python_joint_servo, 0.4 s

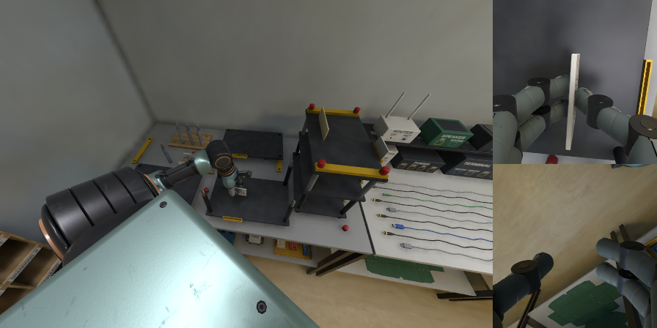R joints -40 12 130 0 -85 -70, 226 -301 812, 9 -15 -98, 21 97 -12, 36, tips 0 -27 145, 12 26 147, -12 26 147. L joints -14 45 127 46 -91 58, 373 320 926, 17 -11 -98, -85 -52 -9, 0, tips 0 6 145, 12 -9 146, -12 -9 146. Torso joints 785. Base. Head 40 50. Camera 110 50 1542, 49 41 -77, 64 -77 0
right.servo_j([-0.700, 0.215, 2.272, 0.005, -1.488, -1.219])
right.gripper.move(0.036)
right.move_thumb(0.000, -0.027, 0.145)
right.move_index(0.012, 0.026, 0.147)
right.move_middle(-0.012, 0.026, 0.147)
left.servo_j([-0.251, 0.789, 2.225, 0.805, -1.584, 1.006])
left.gripper.move(0.000)
left.move_thumb(0.000, 0.006, 0.145)
left.move_index(0.012, -0.009, 0.146)
left.move_middle(-0.012, -0.009, 0.146)
torso.move(0.785)
base.move(0.000, 0.000, 0.000)
head.move(0.698, 0.874)

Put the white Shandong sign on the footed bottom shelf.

right.servo_j([-0.699, 0.214, 2.272, 0.004, -1.488, -1.220])
left.servo_j([-0.538, 0.749, 2.381, 0.668, -1.462, 1.082])
left.move_thumb(0.000, -0.008, 0.137)
left.move_index(0.012, 0.001, 0.141)
left.move_middle(-0.012, 0.001, 0.141)
